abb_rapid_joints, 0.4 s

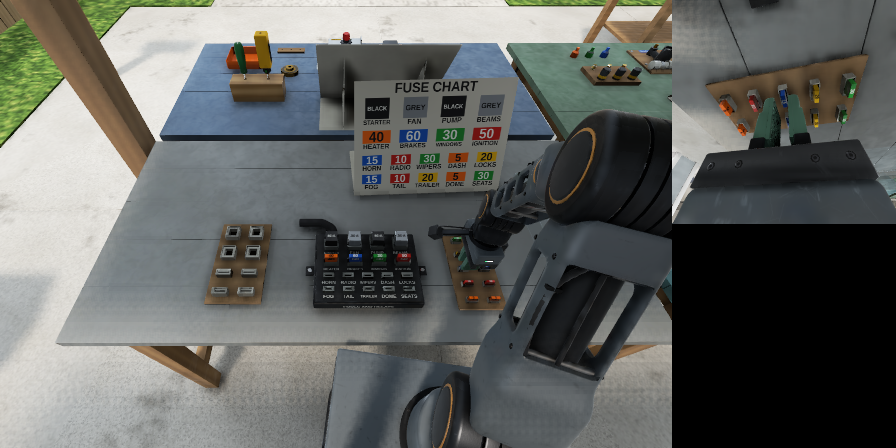R joints 12 26 124 0 29 -110, 422 -79 50, 1 0 -100, 99 14 1, 14. Torso joints 534. Base. Head 8 54. Camera 13 177 703, 58 8 -81, 14 -99 0
MoveAbsJ [12.2,26.3,124.1,-0.1,29.1,-110.2], vmax, fine, tool0;
g_MoveTo 13.5;
Set_torso [534.1];
Set_base [0.0,0.0,0.0];
Set_head [8.0,53.8];

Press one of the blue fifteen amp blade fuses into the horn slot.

MoveAbsJ [12.0,28.4,124.0,-0.1,27.1,-110.0], vmax, fine, tool0;
Set_base [0.1,0.0,0.0];
Set_head [7.9,53.8];
